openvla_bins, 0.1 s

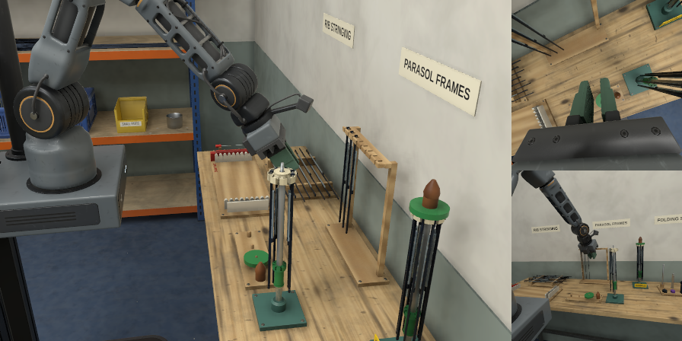R 65 -12 999, 56 78 29, -8 40 -91, 14. Camera 654, 0 -91 -41

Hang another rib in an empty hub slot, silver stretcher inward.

142 124 141 126 122 124 37
